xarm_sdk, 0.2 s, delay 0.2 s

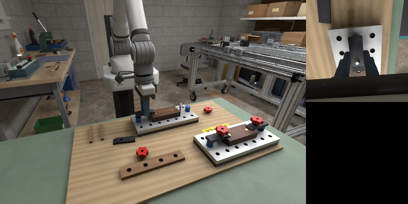R 531 16 86, 0 0 -100, -100 -5 0, 25. Base. Camera 1048 -112 404, -84 26 -47, 30 95 -1
arm.set_servo_cartesian([531.1, 15.9, 85.5, 179.8, -0.1, -87.3])
arm.set_gripper_position(195)
base.move(0.0, 0.0, 0.0)

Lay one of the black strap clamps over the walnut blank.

arm.set_servo_cartesian([530.9, 16.5, 77.1, 179.9, 0.0, -87.3])
arm.set_gripper_position(0)
base.move(0.1, 0.0, 0.0)
